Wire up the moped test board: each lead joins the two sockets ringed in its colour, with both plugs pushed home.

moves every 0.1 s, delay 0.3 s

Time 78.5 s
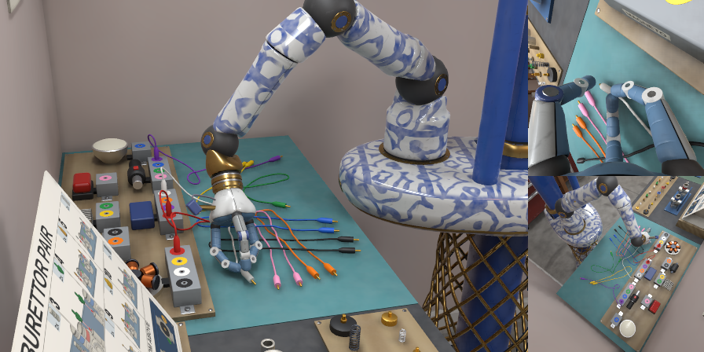C525 R492664504519574436479567571022t500459646i509495640m498495635e532555548

Ri510509504m483511507
Ri504509506m494508504
Ri500507505m500506503
Ri498503503m503508504
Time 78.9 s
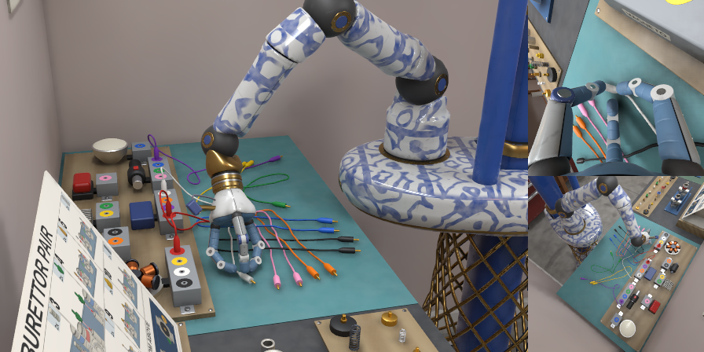C525 R492664504518574436479567571027t500475647i519502640m480505644e532555548

Ri497504503m506511503
Ri496506503m507514503
Ri496507503m507516502
Ri497509503m504517501
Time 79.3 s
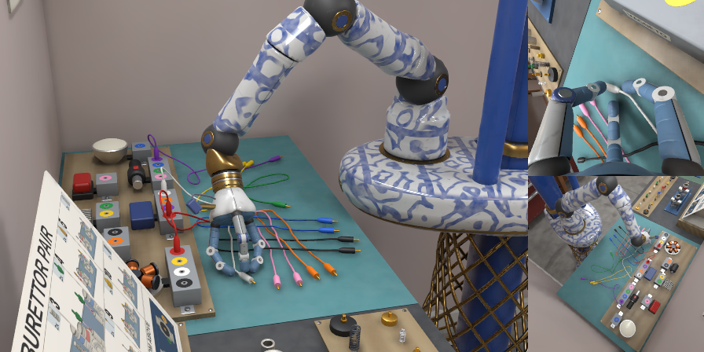C525 R492664504519574435479567571028t500475647i519507645m480507646e532554548

Ri499509501m501518500
Rt500503500i500502499m498502500
Rt500502499i496498498m501497499
R501504501t500506498i490495496m507494497
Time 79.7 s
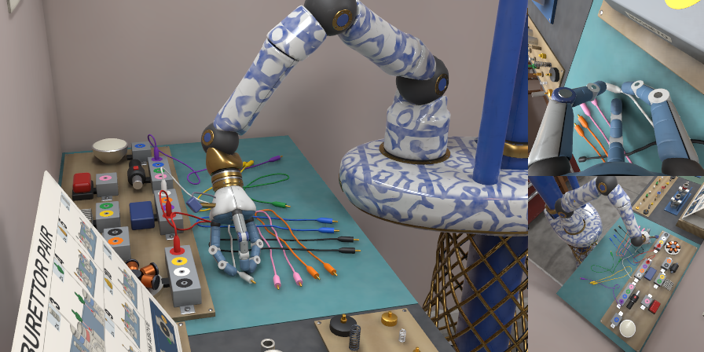C525 R492663504519574435479567571025t500475647i516509647m486511646e532554548

R501501500t500511495i483492492m514492493
R501499500t500514494i481491489m518491490
R500497500t500498502i510507504m490506504
R500495500i514511506m487510506
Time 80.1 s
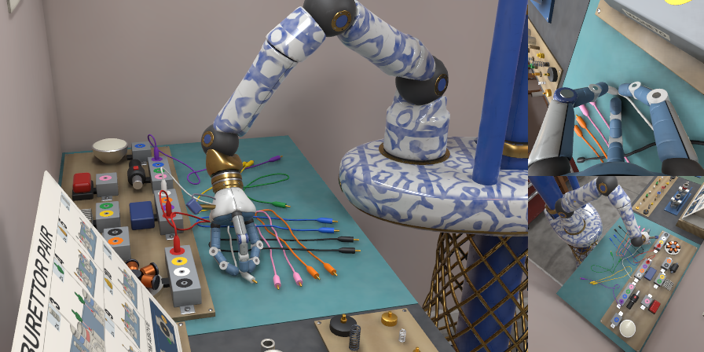C525 R492664504518574436479567571008t500482644i508504643m492505643e532555548

R500493500i515512506m485511506
R500491502i506505502m494504502
R498488510i500500499m499500500
R495486516i498498499m502498499
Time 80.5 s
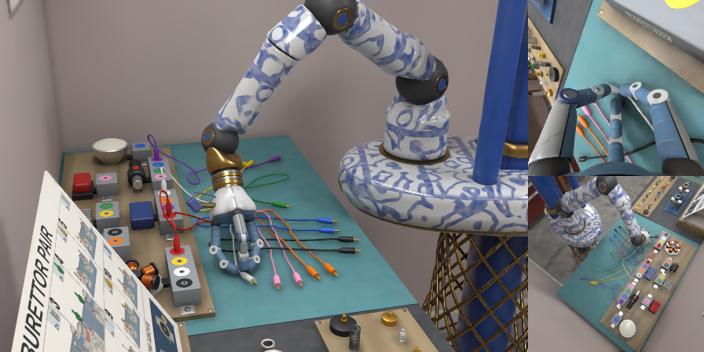C525 R492662504518574436479567571024t500481646i518510647m482510647e533553549

R496490513
R499496505500500499500i499499500
hold
Rm501500500
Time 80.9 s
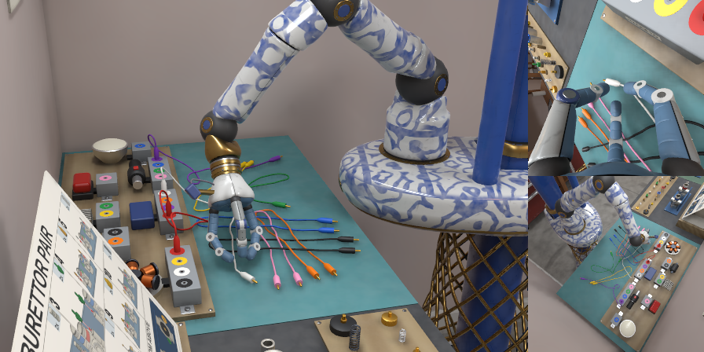C525 R491657509518574436479567571025t500480646i518510647m482510647e534550551

R499499500500499500500
R497494499499491500500
R493489499497481499500
R489492498495471497500e476532499
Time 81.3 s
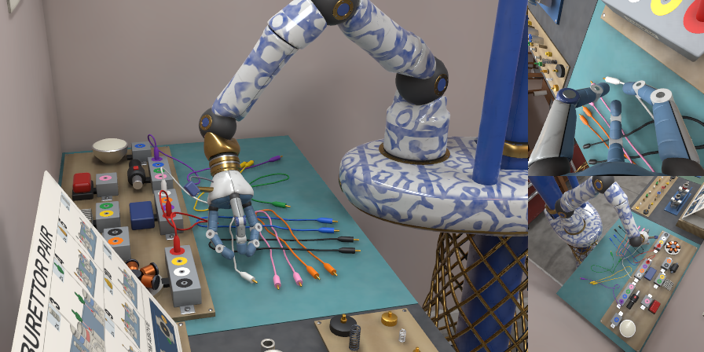C525 R491657509519574436479567571024t500480646i517510647m483510646e533550552

R488498497493467496500e470546499
R492507496494476496500
R497512496497488498500
R500509497
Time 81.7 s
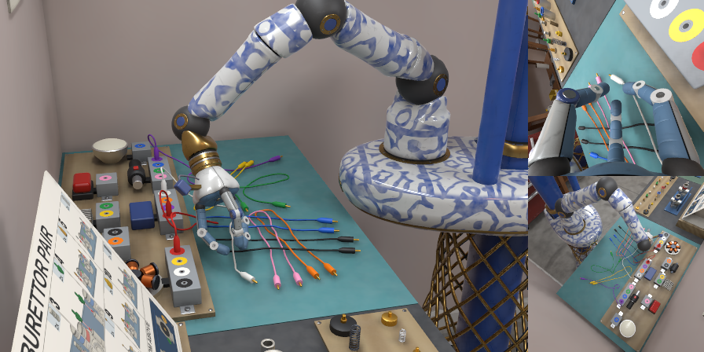C525 R488654508544570444457572555024t500480646i517510647m483510646e525562551

R500504499
hold
hold
R505506496499500500500
